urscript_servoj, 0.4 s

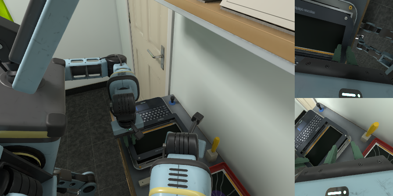R joints 132 59 -108 119 -93 42 13, 529 -175 143, 42 50 -75, 76 -65 -1, 44. L joints 108 6 -85 109 -96 97 13, 355 -47 68, 0 0 -100, -100 0 0, 17. Torso joints 409. Base. Camera 290 -484 663, 24 72 -65, 94 -35 -3
servoj([2.3111, 1.0266, -1.8827, 2.0693, -1.6200, 0.7350, 0.2314]) # right
rq_move(154) # right
servoj([1.8837, 0.1038, -1.4870, 1.9085, -1.6820, 1.6863, 0.2241]) # left
rq_move(215) # left
set_torso([0.409])
set_base([0.000, 0.000, 0.0000])

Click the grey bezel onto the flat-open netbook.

servoj([2.3106, 1.0278, -1.8827, 2.0695, -1.6194, 0.7341, 0.2299]) # right
servoj([1.8831, 0.0850, -1.4886, 1.8971, -1.6853, 1.6851, 0.2310]) # left
rq_move(255) # left
set_base([0.000, 0.000, -0.0002])
